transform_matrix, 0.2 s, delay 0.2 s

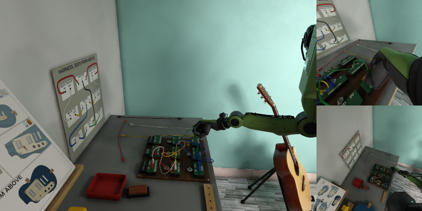R 508 -127 861, 53 52 -67, 73 -69 4, 0, tips 19 35 107, 19 54 109, 7 45 63, -10 43 56. Base. Camera 273 776 1412, 41 -83 -38, -90 -44 -2
matrix: 0.439 0.727 0.529 0.508 0.506 -0.686 0.523 -0.127 0.743 0.038 -0.668 0.861; gripper: 0.000; thumb: 0.019 0.035 0.107; index: 0.019 0.054 0.109; middle: 0.007 0.045 0.063; ring: -0.010 0.043 0.056
base: 0.000 0.000 0.000

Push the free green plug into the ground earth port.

matrix: 0.438 0.728 0.528 0.509 0.506 -0.685 0.524 -0.129 0.743 0.037 -0.668 0.861; thumb: 0.022 0.056 0.093; index: 0.023 0.034 0.093
